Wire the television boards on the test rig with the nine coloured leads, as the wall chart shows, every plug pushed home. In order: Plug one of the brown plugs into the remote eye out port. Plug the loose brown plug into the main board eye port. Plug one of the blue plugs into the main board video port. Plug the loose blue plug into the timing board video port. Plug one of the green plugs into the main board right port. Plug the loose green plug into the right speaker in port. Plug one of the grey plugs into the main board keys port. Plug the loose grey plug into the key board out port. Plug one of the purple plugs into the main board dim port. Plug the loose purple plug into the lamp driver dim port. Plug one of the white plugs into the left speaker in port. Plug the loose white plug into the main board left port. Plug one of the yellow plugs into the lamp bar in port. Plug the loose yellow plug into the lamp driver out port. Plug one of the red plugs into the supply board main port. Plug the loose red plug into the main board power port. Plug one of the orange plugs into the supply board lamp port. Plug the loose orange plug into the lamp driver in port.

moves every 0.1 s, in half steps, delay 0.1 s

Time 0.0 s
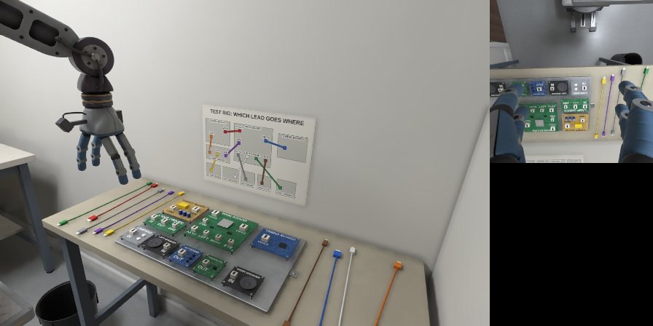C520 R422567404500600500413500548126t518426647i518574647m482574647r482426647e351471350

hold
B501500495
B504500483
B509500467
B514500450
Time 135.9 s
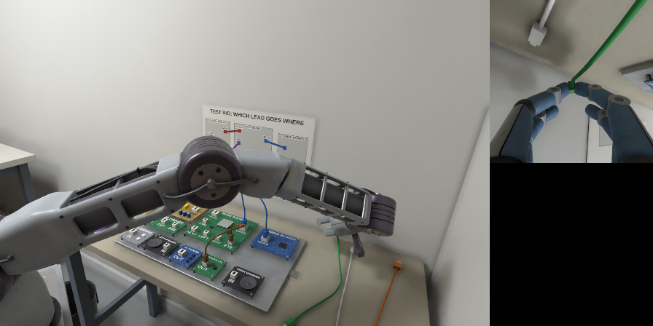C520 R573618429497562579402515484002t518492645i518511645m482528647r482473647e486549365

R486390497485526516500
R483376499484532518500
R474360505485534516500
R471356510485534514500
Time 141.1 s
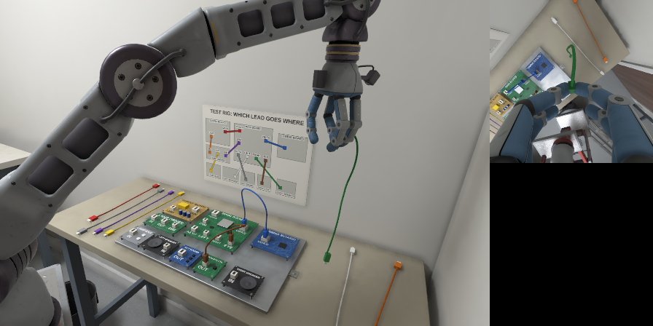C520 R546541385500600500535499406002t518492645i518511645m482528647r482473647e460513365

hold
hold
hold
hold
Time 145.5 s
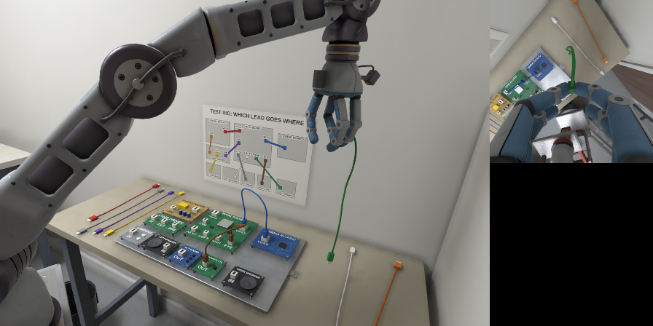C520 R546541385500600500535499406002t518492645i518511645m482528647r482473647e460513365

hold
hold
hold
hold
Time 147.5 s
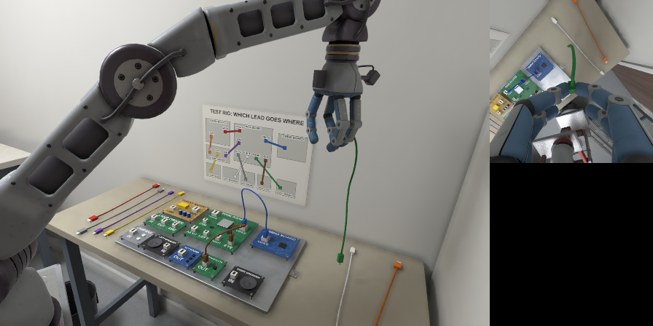C520 R546541385500600500535499406002t518492645i518511645m482528647r482473647e460513365

hold
hold
hold
hold
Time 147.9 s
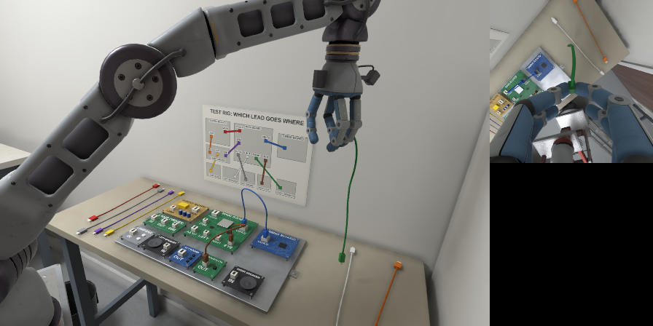C520 R546541385500600500535499406002t518492645i518511645m482528647r482473647e460513365

hold
hold
hold
hold
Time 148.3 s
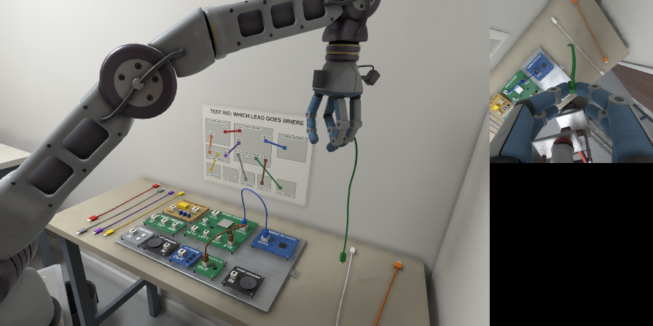C520 R546541385500600500535499406002t518492645i518511645m482528647r482473647e460513365

hold
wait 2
R500502500
R497506503500500503500
R493512504498498504500
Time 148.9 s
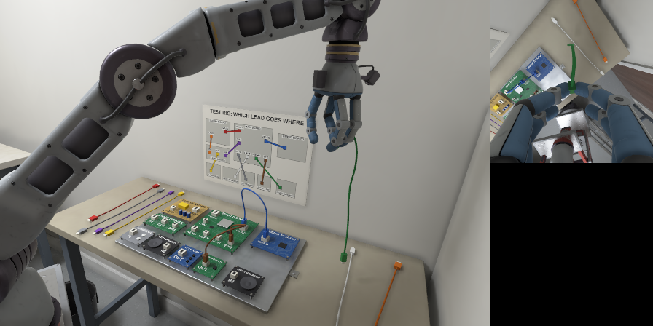C520 R546541385500600500535499406002t518492645i518511645m482528647r482473647e460513365

R487522509498498507500
R478528515498498510500
R469538523498504510500
R459546529497512508500
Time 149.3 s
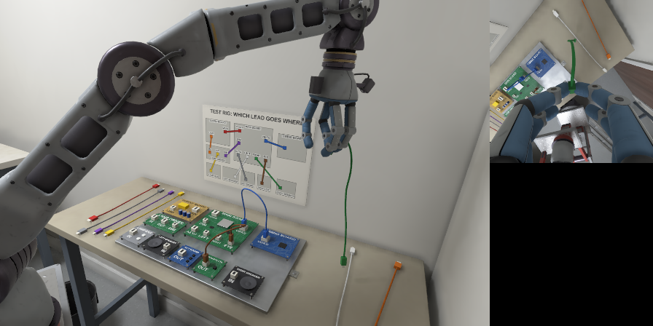C520 R544545387496600498536500407002t518492645i518511645m482528647r482473647e459512366

R445554537498516504500
R436562543499514501500
R422566548500506497500
R417576552503496494500
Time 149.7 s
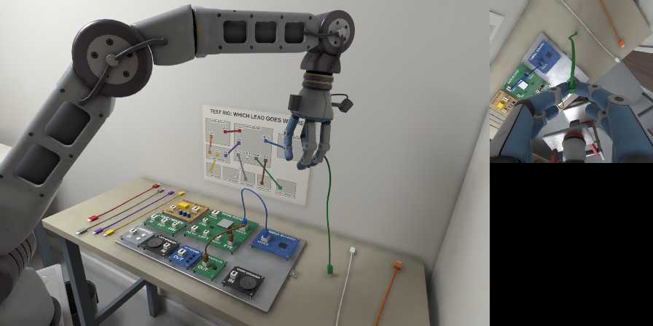C520 R533555394492600498528500404002t518492645i518511645m482528647r482473647e449504367

R409578554509482489500
R406582554515466486500
R405580550521450481500
R410580544525438474500
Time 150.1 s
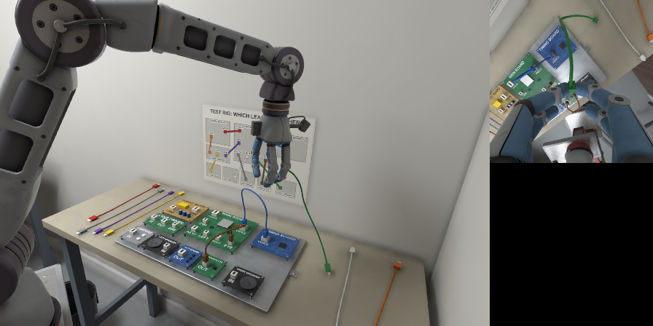C520 R516571405498600502538503408002t518492645i518511645m482528647r482473647e431494366

R420578541528436469500
R429580538530438467500
R441578533534452474500
R448576529540466485500
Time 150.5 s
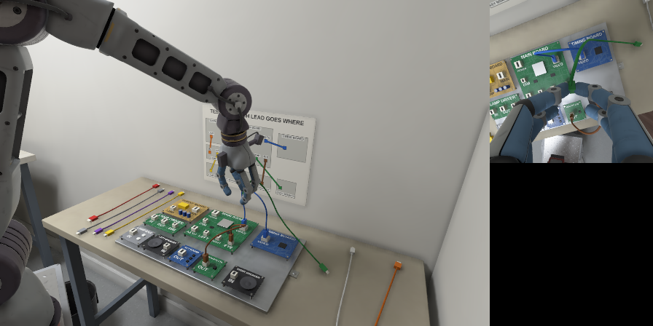C520 R500587414513597522574506433002t518492645i518511645m482528647r482473647e414487361

R458572525541482492500
R465568521538494494500
R472564517531500493500
R480560513525504488500
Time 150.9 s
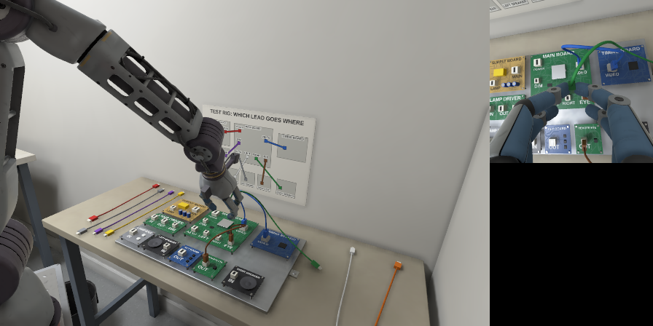C520 R491601420515586549584514448002t518492645i518511645m482528647r482473647e414487359

R484554512515504484500
R487548509506506480500
R488542508498504480500
R490536504492504480500
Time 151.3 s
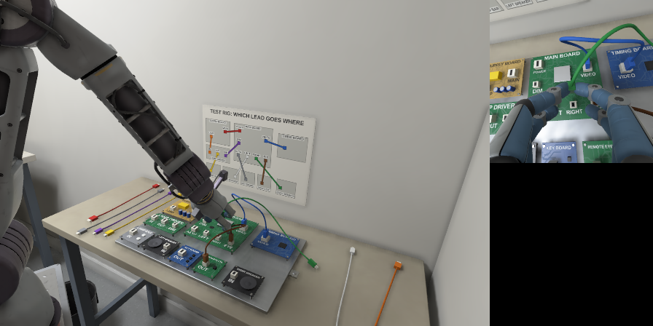C520 R487612423525578558584512447002t518492645i518511645m482528647r482473647e418489362

R491530505491502484500
R493526504491500490500
R496520504493500495500
R497514503
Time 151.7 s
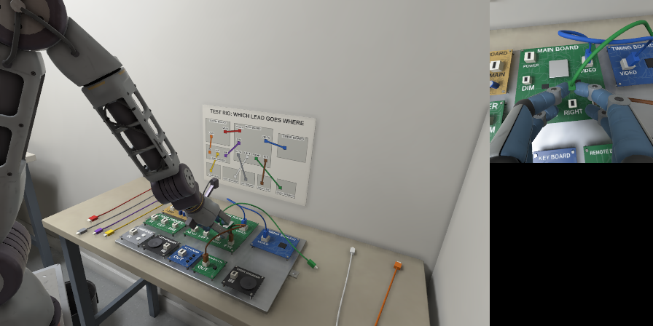C520 R486619423534578553584500445002t518492645i518511645m482528647r482473647e420490365

R499510501499500501500
R499506501
hold
R500502500
